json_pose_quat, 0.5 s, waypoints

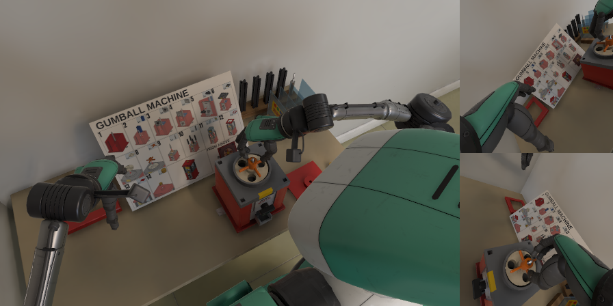R 416 -34 237, 3 4 -100, 78 63 5, 29, tips 15 25 124, 24 68 125, 5 70 125, -10 42 59, -22 40 53. L 431 300 316, 0 0 -100, -91 42 0, 96, tips 15 16 121, 21 -108 123, 4 -110 123, -13 -111 119, -28 -108 100. Base. Camera 58 255 925, 48 -29 -83, -50 -86 1
{"right": {"position": [0.416, -0.034, 0.237], "rotation": [0.003, 0.430, 0.903, 0.024], "gripper": 0.029, "thumb": [0.015, 0.025, 0.124], "index": [0.024, 0.068, 0.125], "middle": [0.005, 0.070, 0.125], "ring": [-0.010, 0.042, 0.059], "little": [-0.022, 0.040, 0.053]}, "left": {"position": [0.431, 0.300, 0.316], "rotation": [0.003, -0.536, 0.844, 0.001], "gripper": 0.096, "thumb": [0.015, 0.016, 0.121], "index": [0.021, -0.108, 0.123], "middle": [0.004, -0.110, 0.123], "ring": [-0.013, -0.111, 0.119], "little": [-0.028, -0.108, 0.100]}, "base": [0.000, 0.000, 0.000]}

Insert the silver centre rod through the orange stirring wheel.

{"right": {"position": [0.486, -0.121, 0.255], "rotation": [-0.003, 0.573, 0.819, 0.022], "gripper": 0.032, "thumb": [0.015, 0.023, 0.124], "index": [0.024, 0.070, 0.126], "middle": [0.006, 0.070, 0.126], "ring": [-0.010, 0.041, 0.064], "little": [-0.022, 0.040, 0.058]}, "left": {"thumb": [0.016, 0.016, 0.121], "index": [0.022, -0.112, 0.121], "little": [-0.028, -0.109, 0.099]}}
